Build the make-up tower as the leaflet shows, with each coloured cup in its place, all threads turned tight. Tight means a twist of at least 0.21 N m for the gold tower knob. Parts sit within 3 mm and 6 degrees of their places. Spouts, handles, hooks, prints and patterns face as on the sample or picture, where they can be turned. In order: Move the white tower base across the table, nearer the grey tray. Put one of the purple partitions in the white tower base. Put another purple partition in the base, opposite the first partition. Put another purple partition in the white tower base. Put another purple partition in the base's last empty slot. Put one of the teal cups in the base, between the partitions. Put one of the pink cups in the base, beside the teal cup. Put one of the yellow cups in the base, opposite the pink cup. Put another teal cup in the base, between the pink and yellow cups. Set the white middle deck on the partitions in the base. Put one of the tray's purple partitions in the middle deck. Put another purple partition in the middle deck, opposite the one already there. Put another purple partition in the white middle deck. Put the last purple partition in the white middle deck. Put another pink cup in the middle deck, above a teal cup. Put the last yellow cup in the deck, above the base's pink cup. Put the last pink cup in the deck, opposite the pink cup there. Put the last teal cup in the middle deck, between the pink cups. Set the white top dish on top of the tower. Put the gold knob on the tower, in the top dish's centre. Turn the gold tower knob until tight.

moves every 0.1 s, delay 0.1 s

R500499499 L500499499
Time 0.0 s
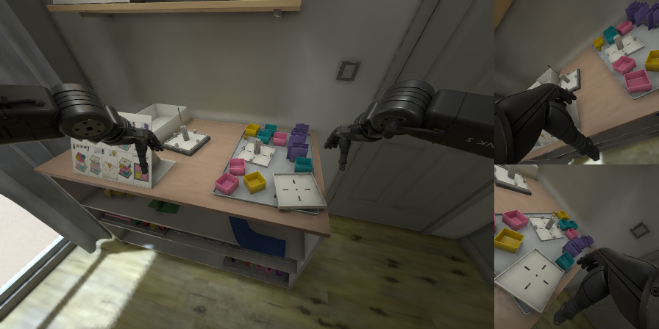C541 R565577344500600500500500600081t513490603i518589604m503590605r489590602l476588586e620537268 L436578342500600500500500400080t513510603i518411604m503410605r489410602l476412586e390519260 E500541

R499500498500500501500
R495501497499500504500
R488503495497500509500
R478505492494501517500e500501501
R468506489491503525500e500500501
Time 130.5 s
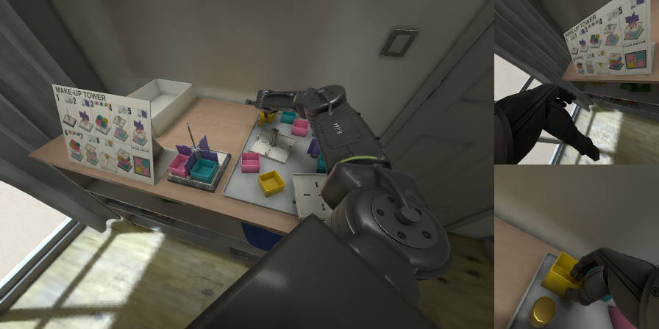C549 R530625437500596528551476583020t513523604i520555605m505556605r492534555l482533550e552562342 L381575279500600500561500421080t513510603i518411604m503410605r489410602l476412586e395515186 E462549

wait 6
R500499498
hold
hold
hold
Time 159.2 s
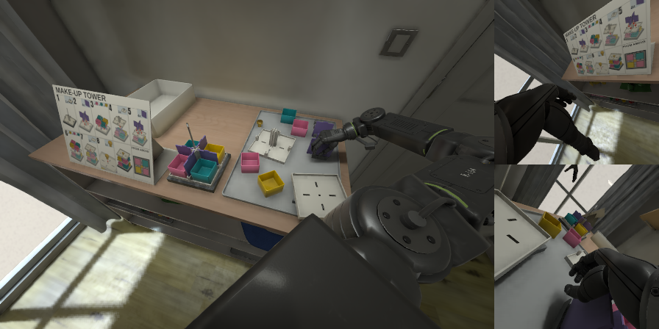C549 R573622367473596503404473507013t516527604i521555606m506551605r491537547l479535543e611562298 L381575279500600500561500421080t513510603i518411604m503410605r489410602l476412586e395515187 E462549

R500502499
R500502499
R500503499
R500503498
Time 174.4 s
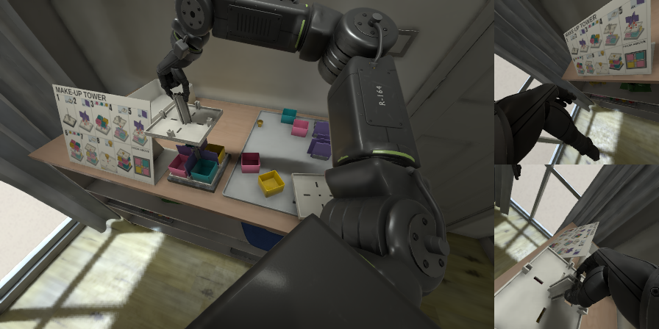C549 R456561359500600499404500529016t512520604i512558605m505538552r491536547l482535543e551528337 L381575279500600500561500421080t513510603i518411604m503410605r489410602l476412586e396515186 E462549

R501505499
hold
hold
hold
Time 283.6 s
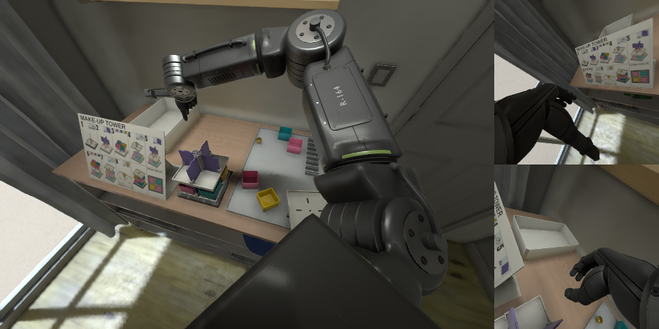C549 R450586380488599504469492595021t513522605i520556606m505555605r491534555l482533550e535530338 L381575279500600500561500421080t513510603i518411604m503410605r489410602l476412586e396515186 E462549

R516509516497476500500
R518513513498476500500
R520515510498475500500
R524518505498475500500
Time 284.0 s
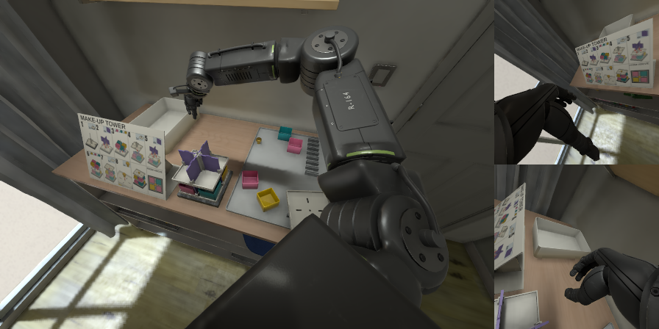C549 R455590385489599498444496583021t513522605i520556606m505555605r491534555l482533550e543536340 L381575279500600500561500421080t513510603i518411604m503410605r489410602l476412586e396515186 E462549

R527521500498475500500
R531523494498475500500
R534526489499475500500
R538528484499475500500
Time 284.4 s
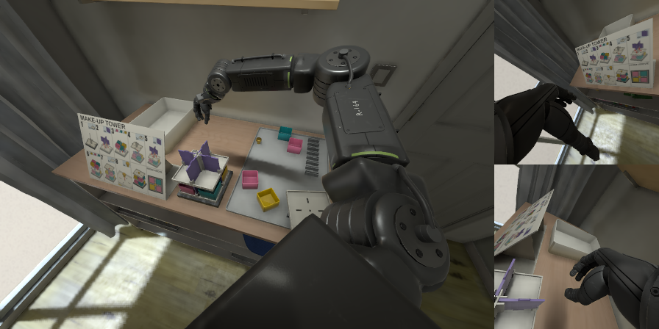C549 R464598384490599492424497565021t513522605i520556606m505555605r491534555l482533550e554543341 L381575279500600500561500421080t513510603i518411604m503410605r489410602l476412586e396515186 E462549

R541531479499475500500e537522495
R545535475499475500500
R547539472499475500500
R547543470499476500500
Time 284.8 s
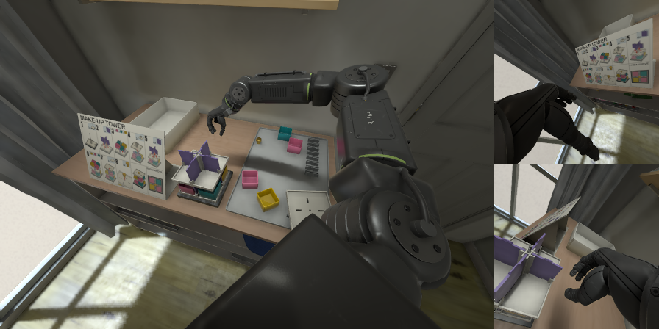C549 R478609377492599489409498541021t513522605i520556606m505555605r491534555l482533550e567551338 L381575279500600500561500421080t513510603i518411604m503410605r489410602l476412586e396515186 E462549

R545547470499477500500
R541552473499478499500
R537556476499479499500
R529557480499481499500e505519497
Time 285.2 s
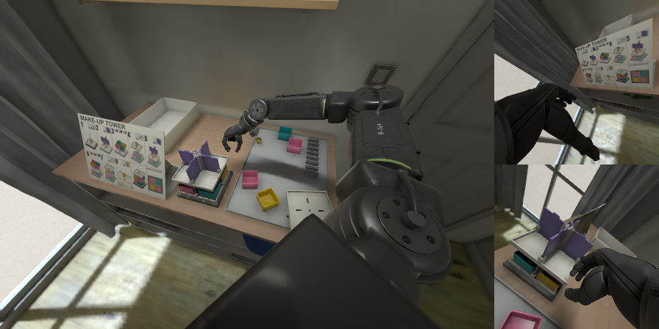C549 R491625368496599487402498518021t513522605i520556606m505555605r491534555l482533550e576559335 L381575279500600500561500421080t513510603i518411604m503410605r489410602l476412586e395515186 E462549

R522556484500483499500
R514548489500487499500
R508539493500490499500
R504529495500493499500
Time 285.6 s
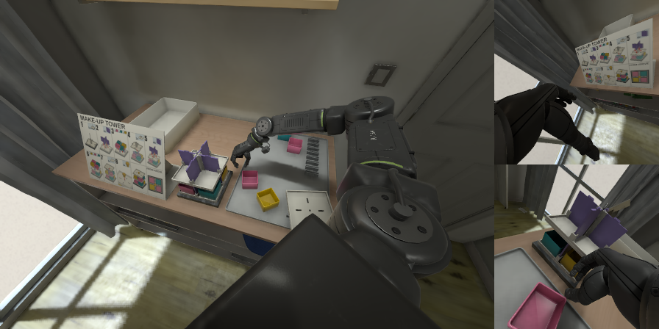C549 R497641364499599486400499501021t513522605i520556606m505555605r491534555l482533550e575565335 L381575279500600500561500421080t513510603i518411604m503410605r489410602l476412586e396515186 E462549

R502521497500495499500
R501512498
hold
hold
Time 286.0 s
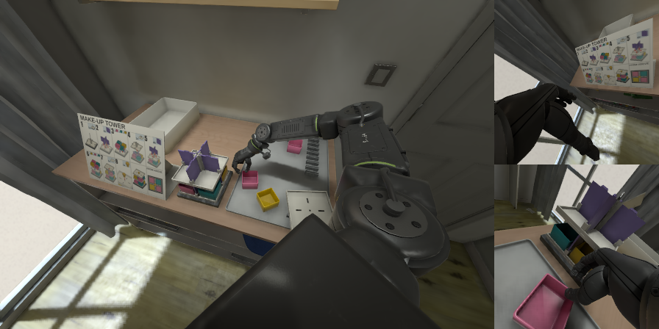C549 R497647364500599486400500497021t513522605i520556606m505555605r491534555l482533550e573567336 L381575279500600500561500421080t513510603i518411604m503410605r489410602l476412586e396515186 E462549

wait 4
R499499498
hold
hold
R500499499
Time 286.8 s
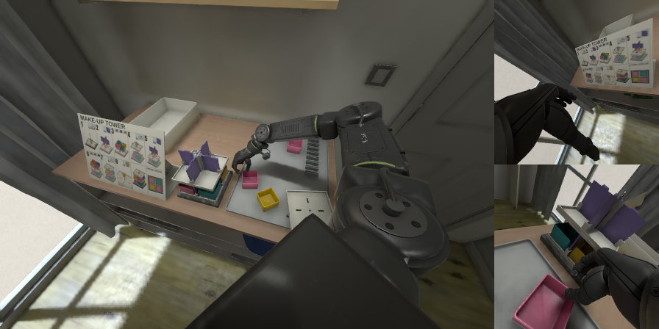C549 R497647364500599486400500497021t513522605i520556606m505555605r491534555l482533550e573567336 L381575279500600500561500421080t513510603i518411604m503410605r489410602l476412586e396515186 E462549

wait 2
R500504499
R501510499
R501515499
R501518499
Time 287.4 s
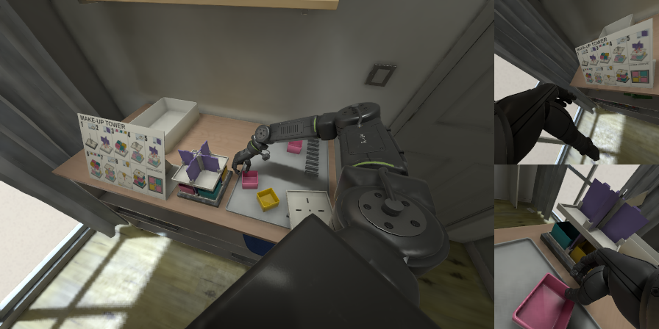C549 R497650364500599486400500497021t513522605i520556606m505555605r491534555l482533550e572568336 L381575279500600500561500421080t513510603i518411604m503410605r489410602l476412586e396515186 E462549

R501517499
R501515499
R501510499
hold
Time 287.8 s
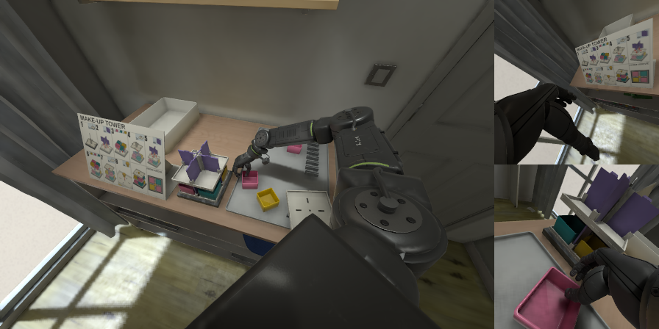C549 R497655364500599486400500497021t513522605i520556606m505555605r491534555l482533550e570571336 L381575279500600500561500421080t513510603i518411604m503410605r489410602l476412586e396515186 E462549

hold
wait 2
R500500499t500506500i500494500m500496500
R500501499
Rt500506500i500494500m500496500
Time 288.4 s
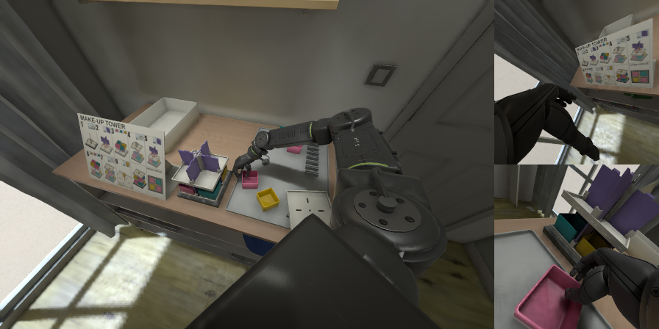C549 R497655364500599486400500497016t513525605i520553606m505554605r491534555l482533550e570572336 L381575279500600500561500421080t513510603i518411604m503410605r489410602l476412586e396515186 E462549

Rt500505499i500493499m500495500
Rt500505500i500494500
Rt500505500i500494500m500495500
Ri500495500m500495500
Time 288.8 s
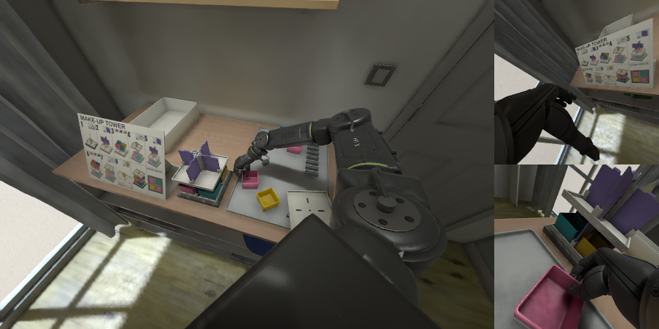C549 R497656364500599486400500497004t513531604i520546606m505549605r491534555l482533550e570572336 L381575279500600500561500421080t513510603i518411604m503410605r489410602l476412586e396515186 E462549

R500497499t500500499i500498499m500495500
R501490499t500499499i499499499m500495500
R501480499t502519492i497489495m499493496r500500499l501500499e505488500
R500468499t505537480i495484492m499487491r500500498l501500498e507482500
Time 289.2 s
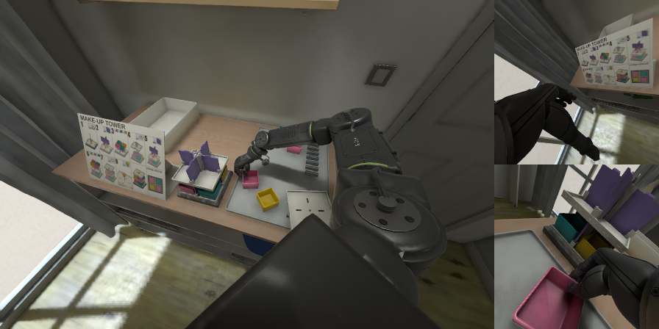C549 R497654364500599486400500497001t512529605i520542605m505543605r491534555l482533550e571570336 L381575279500600500561500421080t513510603i518411604m503410605r489410602l476412586e396515186 E462549

R498458501500501501500t508547467i494480488m498482486
R496448503t509545467r500500497l501500498
R493439507500502500500t509543468i493479488m499480486l501500498
R487435512499503500500i493478487m498480485r500500498
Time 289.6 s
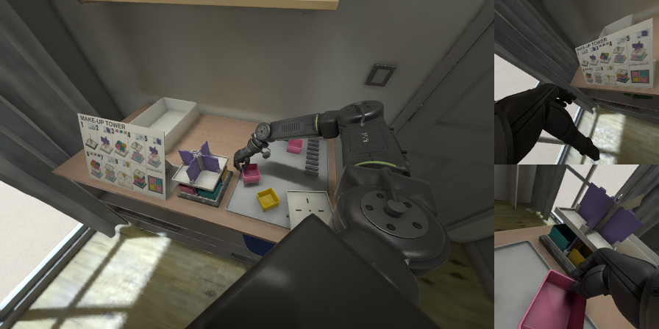C549 R497641364499599486400499498000t512534604i520542605m505544605r492534553l483533548e574564335 L381575279500600500561500421080t513510603i518411604m503410605r489410602l476412586e396515186 E462549

R481434516499503500500m498479485r500500498l500500498e492478506
R473438519498504500500
R466441521498505500500t509542469r500500498l500500498
R459446520498507500500
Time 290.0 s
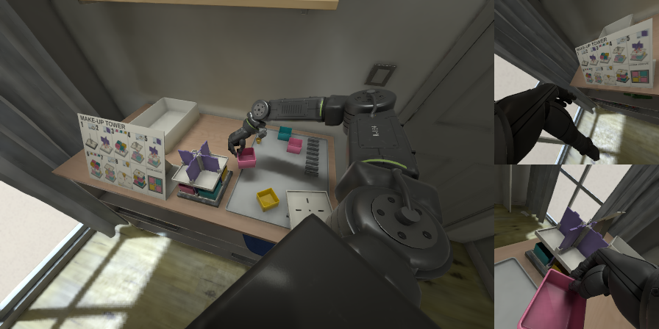C549 R490620370499599485400499502000t512534604i520542605m505544605r492533551l482533546e570557337 L381575279500600500561500421080t513510603i518411604m503410605r489410602l476412586e395515186 E462549

R453450518499508501500r500501498l500501498
R448454515499509501500
R445456513499509501500e451480510
R443459512499509501500
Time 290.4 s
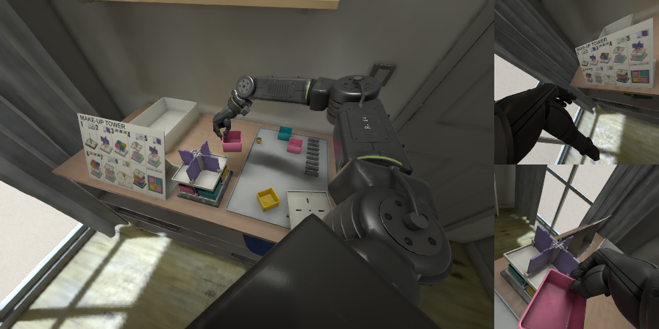C549 R475605376497598483401499510000t512534604i520542606m505544605r492534549l482534544e557552341 L381575279500600500561500421080t513510603i518411604m503410605r489410602l476412586e396515186 E462549

R441462513500509500500r500501499l500501499
R439471513501508500500
R438483512501508500500
R443506510
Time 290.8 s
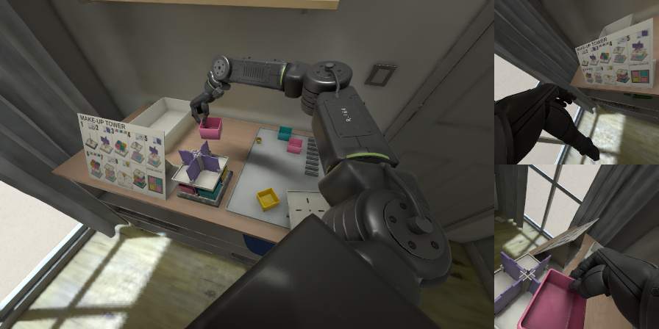C549 R456594381496598482402499520000t512534604i520542606m505544605r492535548l482535543e538547342 L381575279500600500561500421080t513510603i518411604m503410605r489410602l476412586e396515186 E462549

R451529506r500501499
R466545502e455526494
R479551498
R490546497
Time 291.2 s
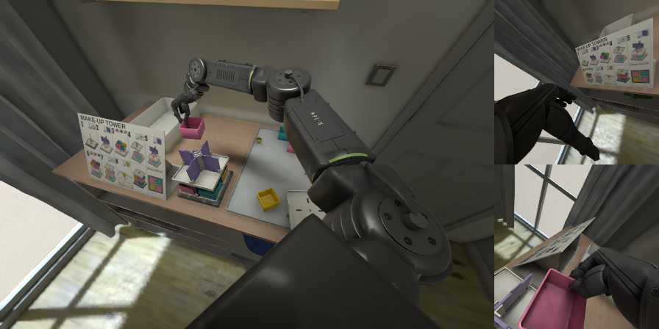C549 R441602383495598482403499523000t512534604i520542606m505544605r492536547l482535543e523554341 L381575279500600500561500421080t513510603i518411604m503410605r489410602l476412586e396515186 E462549

R496538496501499501500
R499527496
R500519497
R501512497
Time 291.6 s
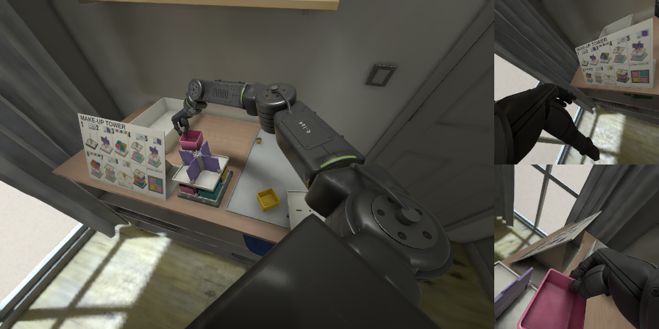C549 R438614382495598483403498522000t512534604i520542606m505544605r492536547l482535543e521560340 L381575279500600500561500421080t513510603i518411604m503410605r489410602l476412586e396515186 E462549

R501505498500500500500
hold
hold
hold
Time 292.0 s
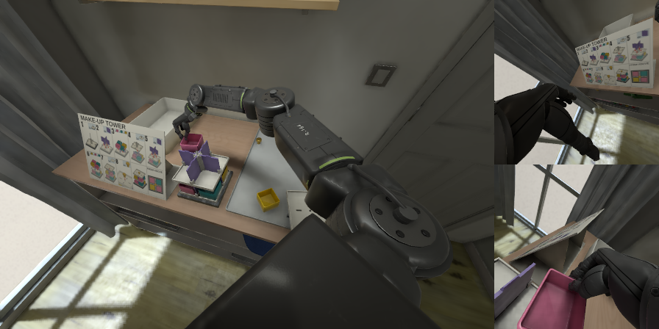C549 R438616382495598483402498522000t512534604i520542606m505544605r492536547l482535543e521561340 L381575279500600500561500421080t513510603i518411604m503410605r489410602l476412586e396515186 E462549

hold
hold
R502499498
hold
hold
R502499499
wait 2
R502500498500503499500
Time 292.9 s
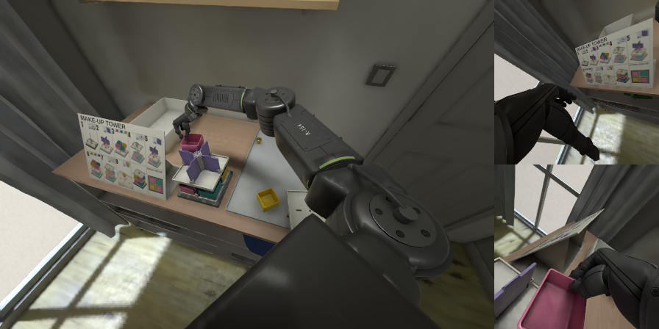C549 R438616382495598483402498522000t512534604i520542606m505544605r492536547l482535543e521561340 L381575279500600500561500421080t513510603i518411604m503410605r489410602l476412586e396515186 E462549

R503500496500507499500
R504501495500512499500
R505501493499514499500
R506502492499513499500e509487502 Le500500504
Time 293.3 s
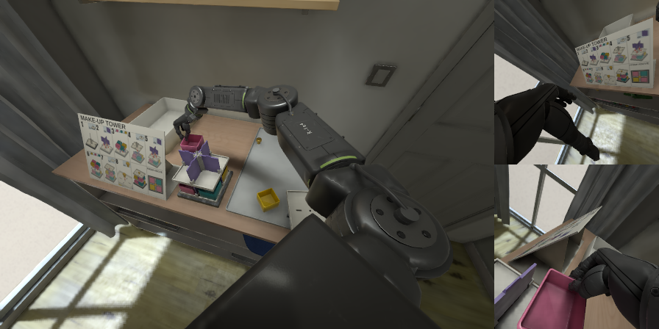C549 R439617381494598483405500530000t512534604i520542606m505544605r492536547l482535543e524558341 L381575279500600500561500421080t513510603i518411604m503410605r489410602l476412586e396515186 E462549

R506504492499509499500
R506506491
R505508492
R504510493500501500500
